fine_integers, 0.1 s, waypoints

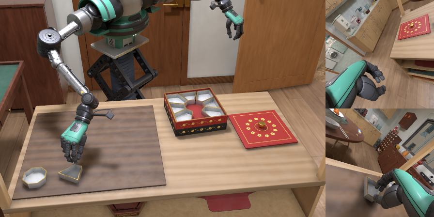R 432 -715 68, 7 -27 -96, 25 -93 27, 13, tips 15 33 125, 23 60 126, 6 61 125, -10 40 66, -21 39 60. L 508 310 220, 0 1 -100, -100 0 0, 13, tips 15 -33 124, 24 -60 125, 7 -61 125, -10 -40 66, -22 -39 60. Base. Camera 1262 -1233 965, -51 63 -59, 78 62 0
43158,-71488,6780,28408,3807,452,1263,1518,3286,12458,2341,6045,12578,605,6053,12542,-986,3978,6636,-2100,3865,5978,50773,30961,22036,-22121,22183,52,1262,1502,-3316,12397,2366,-6030,12503,650,-6125,12504,-966,-3997,6596,-2155,-3888,5987,0,0,0

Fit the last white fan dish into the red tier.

43300,-71361,3771,28408,3807,453,1376,1525,3245,12460,2342,6039,12578,701,6106,12546,-990,3977,6623,-2072,3858,5983,50743,30962,22079,-22122,22182,52,1193,1526,-3418,12276,2367,-6023,12503,648,-6131,12502,-968,-3998,6571,-2060,-3897,5987,-11,-29,3
